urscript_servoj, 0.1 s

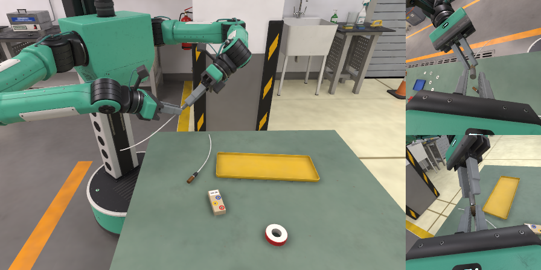R joints 80 62 -80 111 -60 35 -38, 600 -155 1015, 31 85 -43, 94 -35 -1, 10. L joints 94 17 -91 75 -39 61 71, 617 -111 1032, -28 -76 -59, -52 63 -57, 22. Torso joints 557. Camera 1102 -624 1366, -54 64 -55, 77 64 -1
servoj([1.4017, 1.0852, -1.3876, 1.9456, -1.0388, 0.6134, -0.6636]) # right
rq_move(231) # right
servoj([1.6451, 0.3049, -1.5844, 1.3142, -0.6855, 1.0707, 1.2340]) # left
rq_move(204) # left
set_torso([0.557])

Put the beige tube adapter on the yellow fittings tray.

servoj([1.3979, 1.0850, -1.3886, 1.9452, -1.0389, 0.6108, -0.6673]) # right
rq_move(255) # right
servoj([1.6924, 0.3042, -1.6722, 1.3155, -0.5833, 1.0332, 1.6249]) # left
set_torso([0.559])
